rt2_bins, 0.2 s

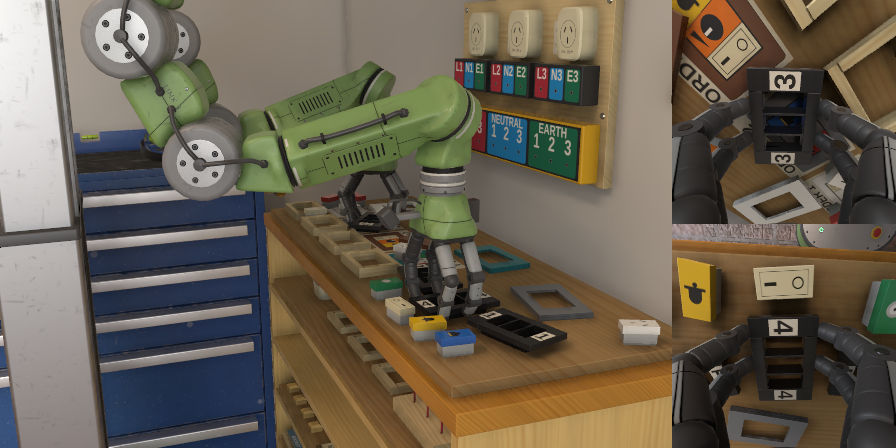R 394 -285 35, 0 0 -100, -7 100 0, 59, tips 18 -38 146, 18 38 146, -18 38 146, -18 -38 146. L 468 180 36, 0 0 -100, -77 63 0, 61, tips 18 38 147, 18 -39 147, -18 -39 147, -18 38 147. Base. Camera -22 -1155 391, 29 92 -25, 95 -30 -2

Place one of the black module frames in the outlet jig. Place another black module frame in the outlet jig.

0 128 128 128 128 128 128 165 128 128 128 128 128 128 128 128 128 128 128 128 128 128 136 128 128 128 165 128 123 127 128 134 126 128 134 126 128 121 126 128 128 128
